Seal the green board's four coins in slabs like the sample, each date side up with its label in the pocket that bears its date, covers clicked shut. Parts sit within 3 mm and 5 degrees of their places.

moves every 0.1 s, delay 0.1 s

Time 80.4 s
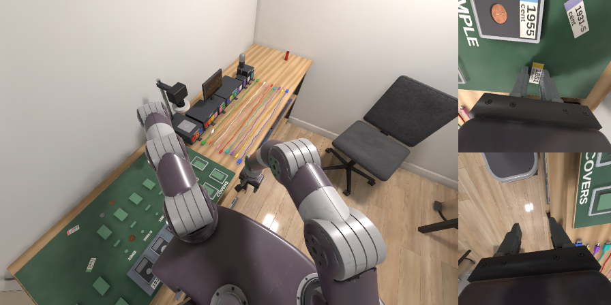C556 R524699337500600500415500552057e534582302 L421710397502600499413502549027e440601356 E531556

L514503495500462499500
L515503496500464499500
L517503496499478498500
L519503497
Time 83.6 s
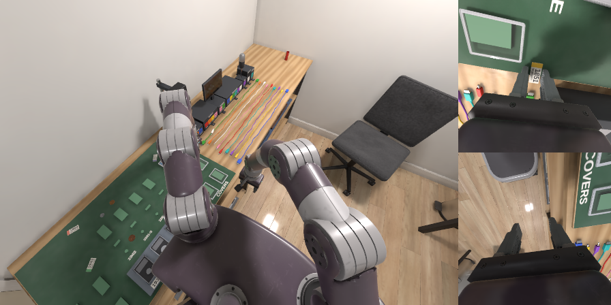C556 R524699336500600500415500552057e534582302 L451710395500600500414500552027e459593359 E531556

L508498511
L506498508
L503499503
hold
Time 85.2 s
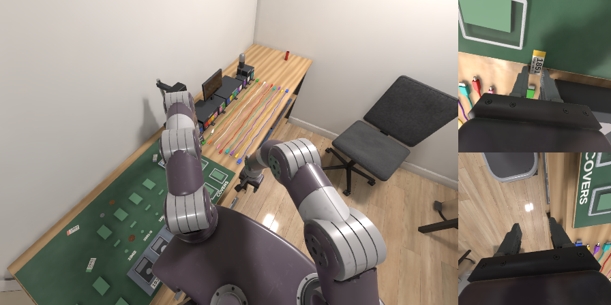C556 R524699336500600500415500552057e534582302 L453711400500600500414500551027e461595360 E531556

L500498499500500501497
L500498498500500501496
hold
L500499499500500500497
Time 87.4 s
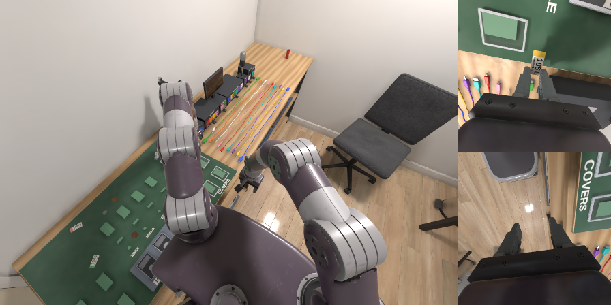C556 R523699335500600500415500552057e532581298 L452699398499600500414500551021e459585354 E531556

B447499499
B441499500
B437500500
B435500499
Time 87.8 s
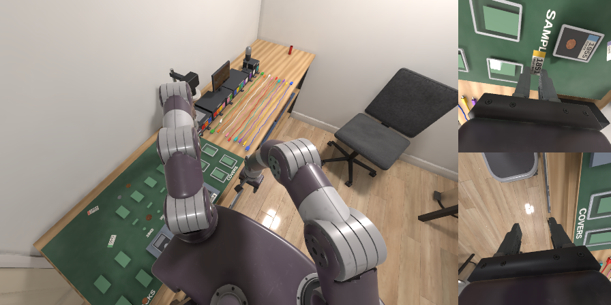C556 R523699336500600500415500552057e532582298 L453699399499600500414500551021e459585355 E531556

B435499499
B438499499
B441500499
B446500500
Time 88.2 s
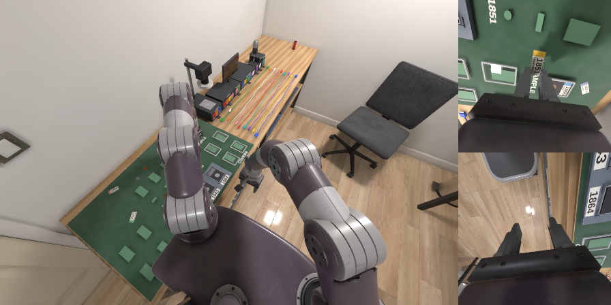C556 R524699337500600500415500552057e534582302 L453699400500600500414499551021e462586359 E531556

B453499500
B463499500
L502499500 B472500499
B482500500
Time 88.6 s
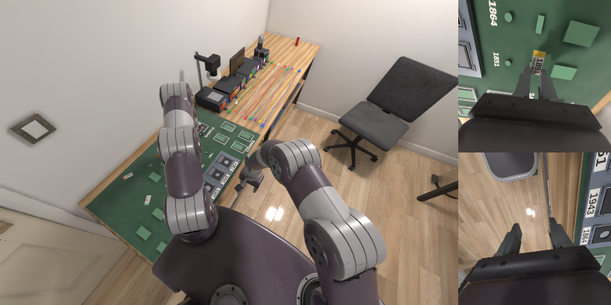C556 R524698337500600500415500552057e534582302 L454699400500600500414500551021e462585359 E532556

hold
hold
hold
hold
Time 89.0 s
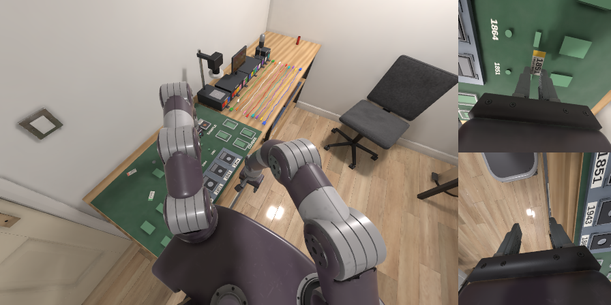C556 R524699337500600500415500552057e534582302 L453699400500600500414500551021e462585358 E531556

hold
hold
L503499490
L507501481
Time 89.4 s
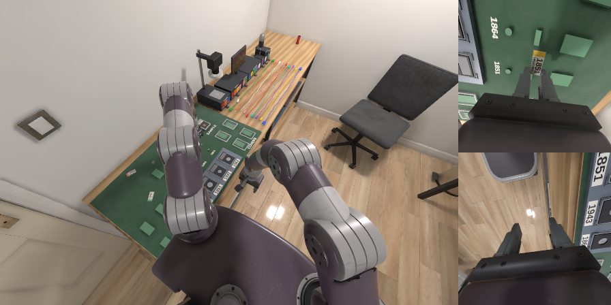C556 R524699336500600500415500552057e534582302 L454699398500600500414500551021e462585358 E531556

L511501469
L515500457
L517499449
L518499444
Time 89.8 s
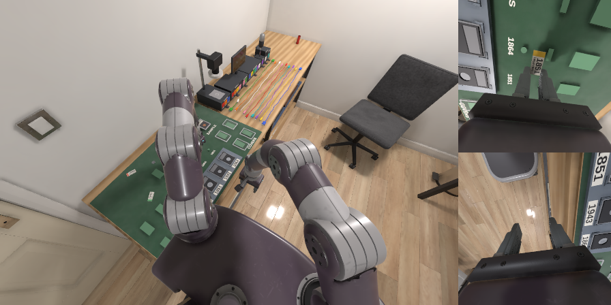C556 R524699336500600500415500552057e534582301 L459700384499600501414499551021e464577354 E531556

L519501444
L519502446499501499500
L516504454
L512506463
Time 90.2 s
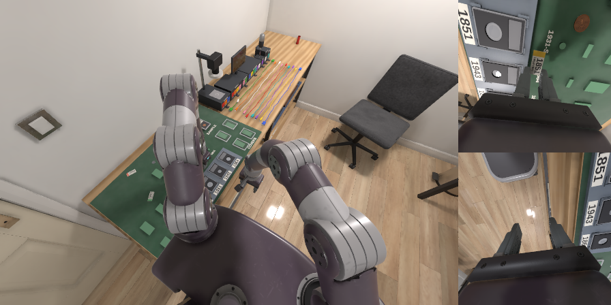C556 R524699337500600500415500552057e534582302 L467700360500600500414500552021e468574350 E531556

L508506476
Re500500499 L505506485e502506506
L502503492500500500500
hold
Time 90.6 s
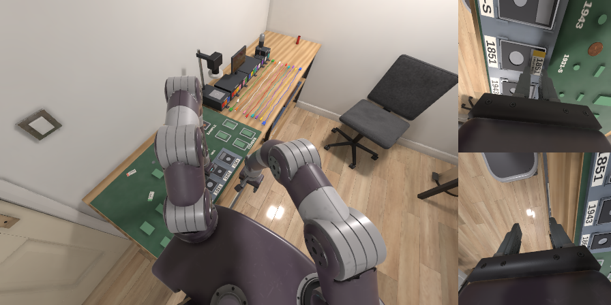C556 R523700337500600500415500552057e534583302 L470704351500600500414500552021e470577351 E531556

hold
hold
hold
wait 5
L502502501
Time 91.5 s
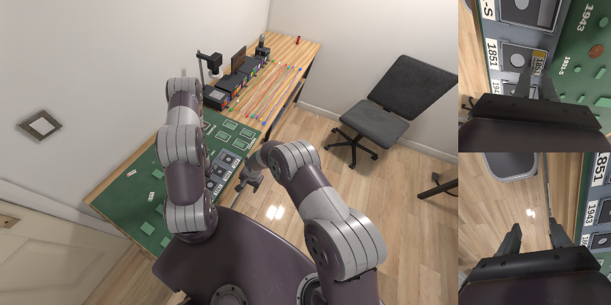C556 R524700337500600500415500552057e534583302 L470704351500600500414500552021e470577351 E531556

L504505503
L503505502
L501503500
hold
